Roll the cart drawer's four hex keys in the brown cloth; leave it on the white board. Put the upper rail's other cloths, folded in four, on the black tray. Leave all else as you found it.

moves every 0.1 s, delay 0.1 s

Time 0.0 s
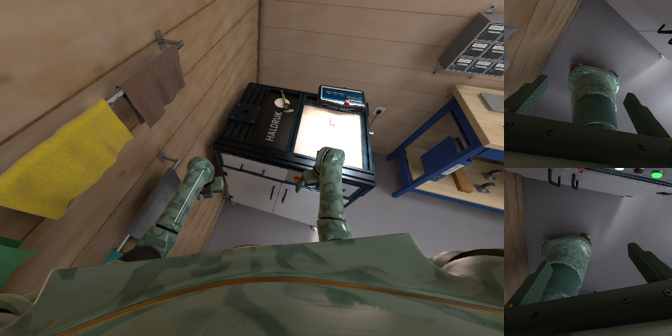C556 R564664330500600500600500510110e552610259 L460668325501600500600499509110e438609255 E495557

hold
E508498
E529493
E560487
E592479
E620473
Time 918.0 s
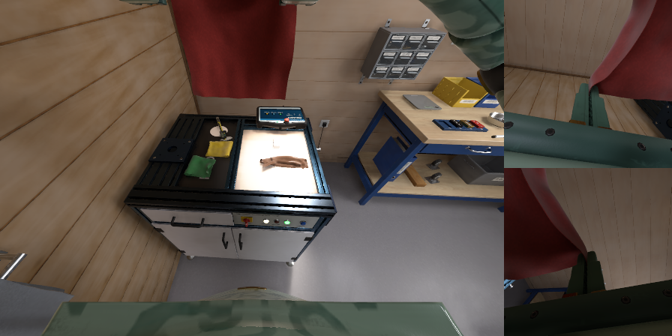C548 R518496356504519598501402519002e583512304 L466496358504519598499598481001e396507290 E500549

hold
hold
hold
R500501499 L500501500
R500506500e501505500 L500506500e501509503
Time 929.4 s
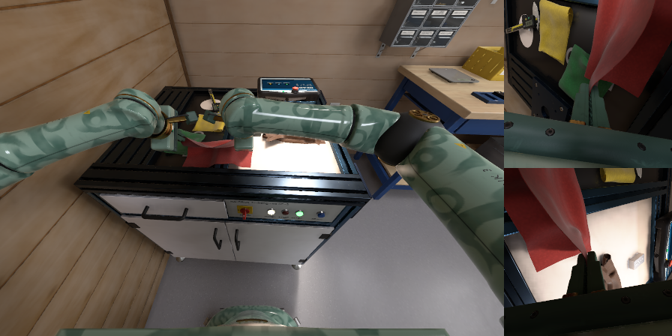C548 R496586359500577564501436577002e567545307 L445586359501577563500563423001e385549283 E500549

R500510491499500500500 L501510491
R500511491 L501510491
R500510491499500500500 L500510491
R500506494499500500500 L500506494499500500500
hold
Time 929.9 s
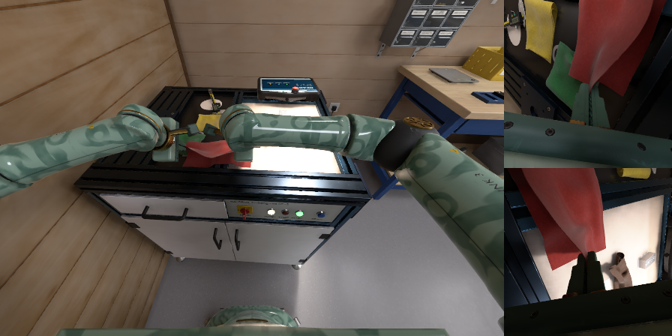C548 R496592354501578562500438578002e567548306 L445592354500578562500562422001e383551281 E500549

hold
hold
hold
hold
R501503498 L500504499
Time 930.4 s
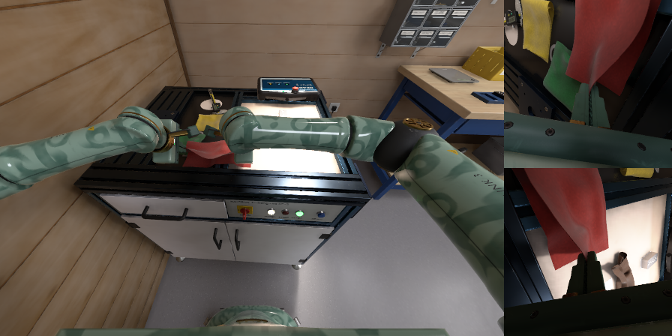C548 R496593354501578562500438578002e567548306 L445593354500579562500562421001e383551281 E500549

R501507496499501500500 L501508498500501500500
R501510495 L501509497499501500500
R501510495 L501509497499501500500
R501509495499501500500 L501509497
R501509495 L501509497499501500500
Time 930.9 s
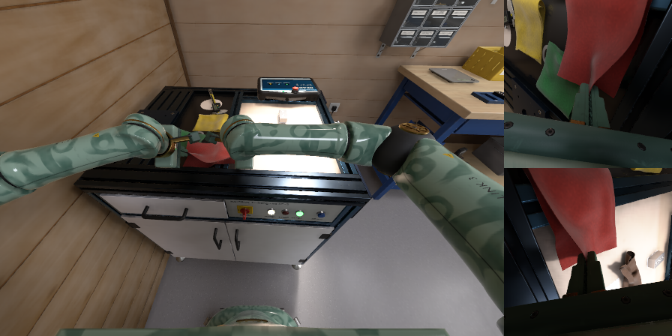C548 R497597352501579561501439579002e567550306 L445597353501579561499561421001e383553281 E500549

R500508496 L500509498
R500507498 L500508499
R500506499 L500507499
R500505499 L500506499
R500503499 L501503499
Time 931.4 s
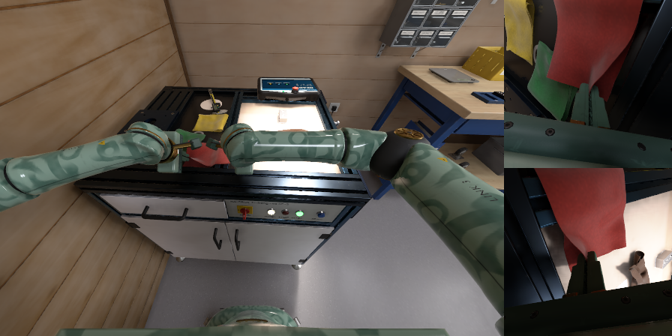C548 R497601351502579561502439579002e567553305 L445602353502580560498560420001e383555280 E500549

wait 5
L500499500
hold
hold
R500499501500500500507 L500498501500500500510
R500498502500500500511 L500497502500500500512
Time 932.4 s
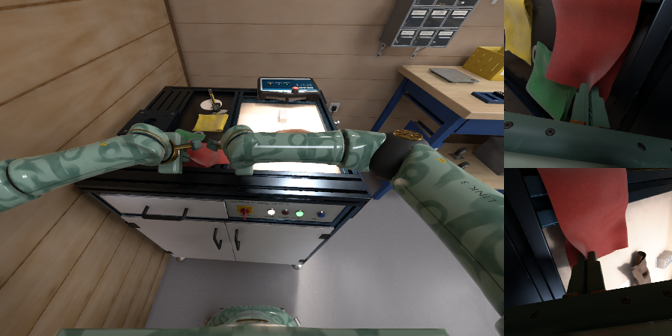C548 R497602351502579561502439579002e567553305 L445602353502580560498560420001e384556280 E500549

R500497503 L500497502
R500497503500500500507 L500498502500500500506
R500497502 L500498503
R500497501 L500497502
R500496497 L500496497
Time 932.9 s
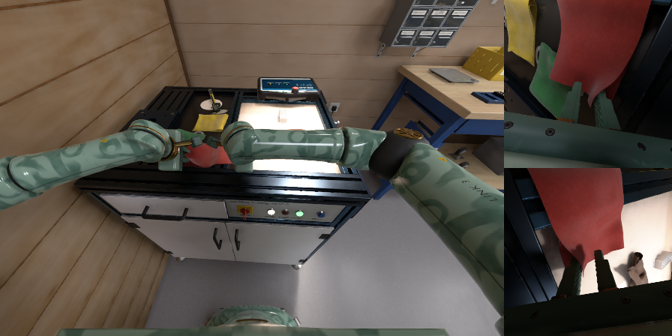C548 R497601352502580561502439580020e567553306 L446601354502580560498560420019e384555281 E500549

R500495492 L500495492
R500495490 L500495489
R500495490 L500495489
R501495490 L500495490
R500494490500500500503 L500494491500500500503
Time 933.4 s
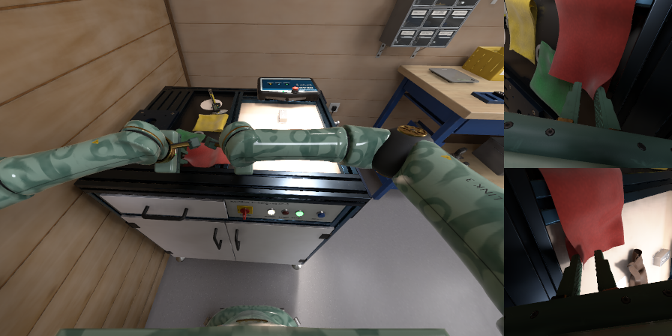C548 R497598348501579561502439579020e568551306 L445599350502580560498560420019e382554279 E500549

R500488491 L500488491
R500482492 L500481492
R500479492 L500478493
R500480493 L500480494
R500487496 L500488496
